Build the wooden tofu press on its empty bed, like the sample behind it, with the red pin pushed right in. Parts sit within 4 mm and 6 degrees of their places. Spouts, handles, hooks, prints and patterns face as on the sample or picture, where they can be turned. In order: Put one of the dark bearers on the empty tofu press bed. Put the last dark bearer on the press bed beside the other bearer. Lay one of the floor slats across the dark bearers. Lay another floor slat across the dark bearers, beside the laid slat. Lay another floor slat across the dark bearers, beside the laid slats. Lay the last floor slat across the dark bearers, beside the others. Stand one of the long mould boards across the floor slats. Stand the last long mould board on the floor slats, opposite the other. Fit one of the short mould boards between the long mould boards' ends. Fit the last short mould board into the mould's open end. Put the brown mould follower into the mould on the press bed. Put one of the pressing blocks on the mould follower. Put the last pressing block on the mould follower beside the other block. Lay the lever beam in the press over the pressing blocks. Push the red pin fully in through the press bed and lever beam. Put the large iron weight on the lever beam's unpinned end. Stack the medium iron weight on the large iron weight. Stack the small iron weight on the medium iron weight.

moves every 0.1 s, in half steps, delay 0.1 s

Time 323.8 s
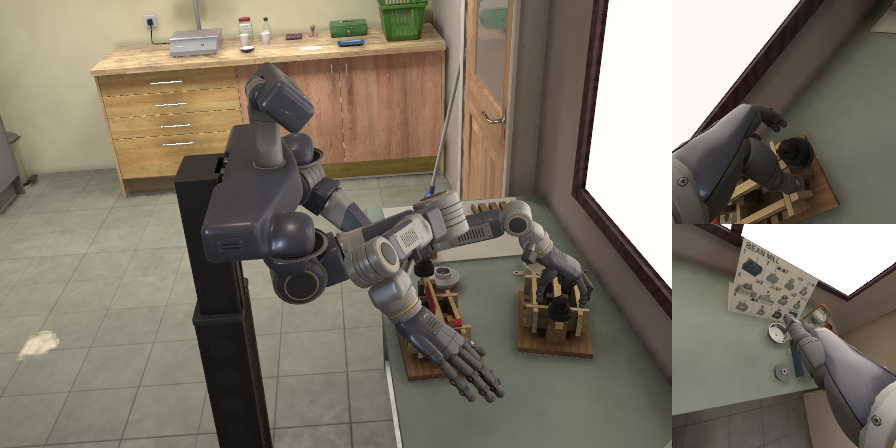C528 R531691463499600501587502450028t556604574i527641600m504653602r482644597l460621587e541655537 L619735574501600502403500524081t515501624i524406626m507406625r490460566l479461560e522710595

L496454502
L492442501
L486434501
L474434502
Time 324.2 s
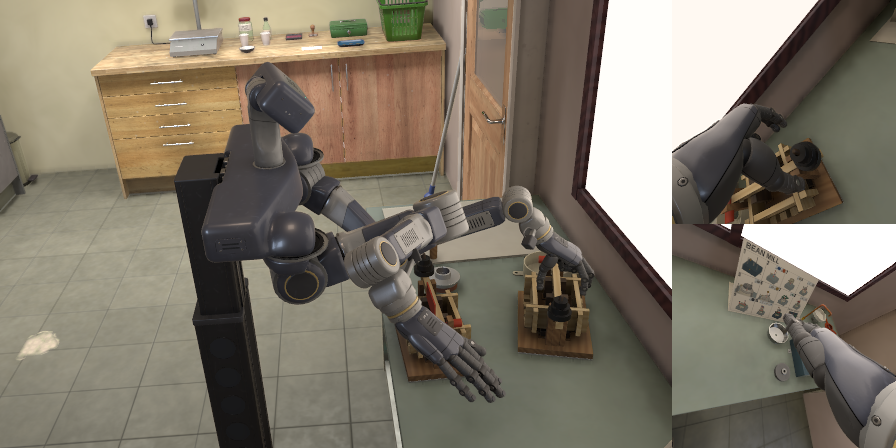C528 R531691463499600501587502450028t556604574i527641600m504653602r482644597l460621587e541655537 L618724574501600502403500524081t515501624i524406626m507406625r490460566l479461560e524707594

L460438500
L444448499
L428458498
L420470497
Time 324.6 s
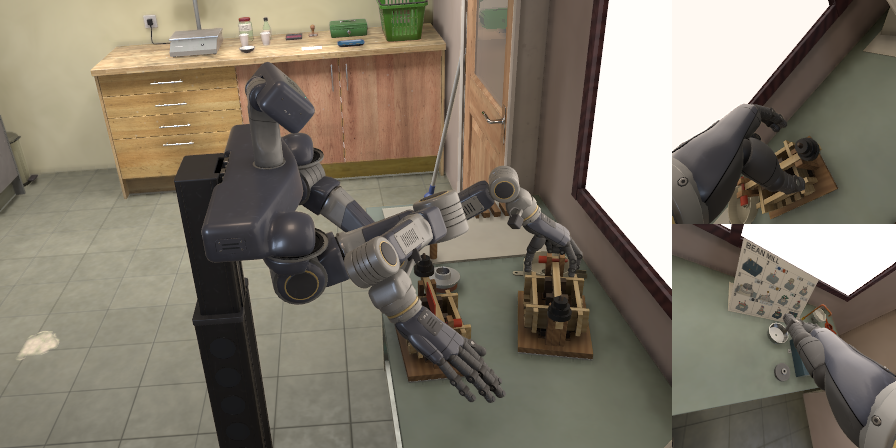C528 R531691463499600501587502450028t556604574i527641600m504653602r482644597l460621587e541655537 L608712574501600502403501524081t515501624i524406626m507405625r490460566l479461560e523706592

L418482497
L428490500e471526485
L442496501
L462500501
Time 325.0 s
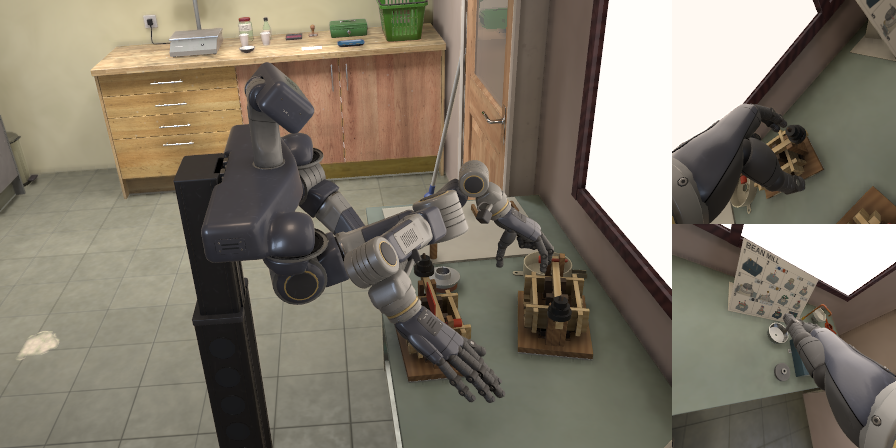C528 R531691463499600501587502450028t556604574i527641600m504653602r482644597l460621587e541655537 L592708573502600502403501524081t515501624i524406626m507405625r490460566l479461560e516713589

L482500500
hold
hold
hold
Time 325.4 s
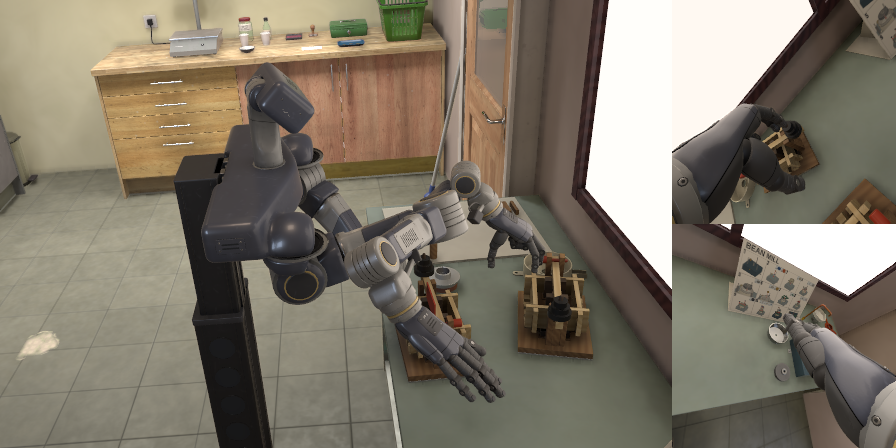C528 R531691463499600501587502450028t556604574i527641600m504653602r482644597l460621587e540655538 L589708573501600502403500524081t515501624i524406626m507405625r490460566l479461560e514715588

hold
hold
hold
hold
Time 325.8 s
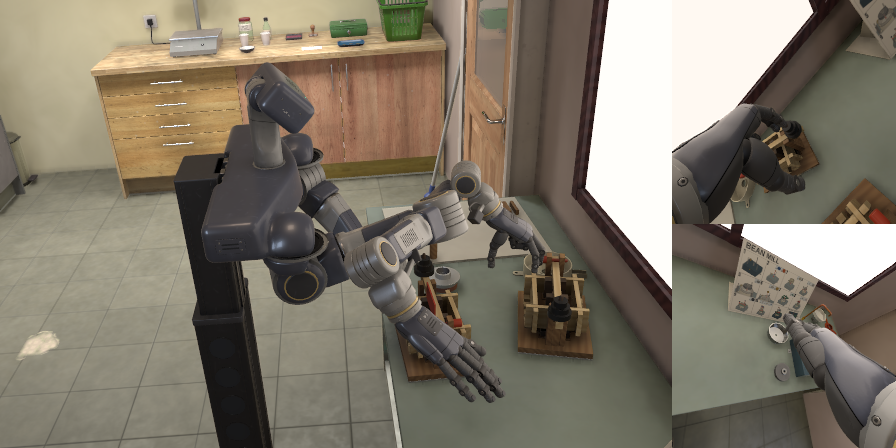C528 R531691463499600501587502450028t556604574i527641600m504653602r482644597l460621587e540655538 L589708573501600502403500524081t515501624i524406626m507405625r490460566l479461560e514715588

hold
L498500502
hold
hold
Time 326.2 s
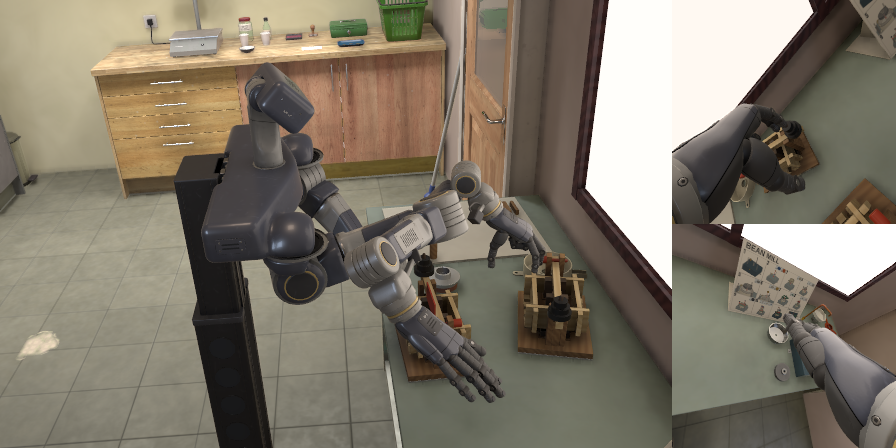C528 R531691463499600501587502450028t556604574i527641600m504653602r482644597l460621587e540655538 L589708573501600502403500524081t515501624i524406626m507405625r490460566l479461560e514715588

done
